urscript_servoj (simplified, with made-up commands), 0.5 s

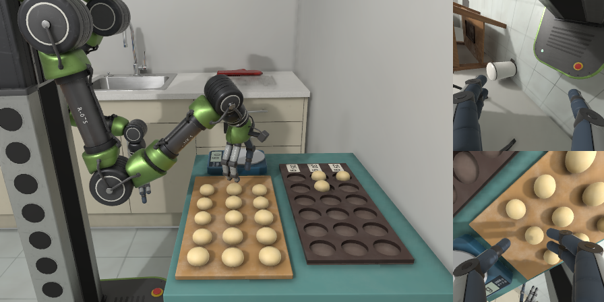R joints -1 4 128 32 -103 143, 468 -158 929, 1 0 -100, -59 -80 -1, 58, tips 0 -38 145, 12 37 146, -12 37 146. L joints -4 -52 126 0 -74 -71, 147 129 713, 16 -63 -76, -19 74 -65, 126, tips 0 75 145, 12 -74 147, -12 -74 147. Torso joints 577. Base. Camera 383 -1051 1351, 5 93 -38, 100 -6 -2
right: servoj([-0.0187, 0.0779, 2.2385, 0.5498, -1.7968, 2.4934])
right: rq_move(138)
right: set_thumb([0.000, -0.038, 0.145])
right: set_index([0.012, 0.037, 0.146])
right: set_middle([-0.012, 0.037, 0.146])
left: servoj([-0.0781, -0.9130, 2.2028, 0.0082, -1.2884, -1.2426])
left: rq_move(0)
left: set_thumb([0.000, 0.075, 0.145])
left: set_index([0.012, -0.074, 0.147])
left: set_middle([-0.012, -0.074, 0.147])
set_torso([0.577])
set_base([0.000, 0.000, 0.0000])

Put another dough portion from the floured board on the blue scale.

right: servoj([-0.0193, 0.0222, 2.2722, 0.5443, -1.7851, 2.4934])
right: rq_move(137)
set_base([0.000, 0.000, 0.0001])
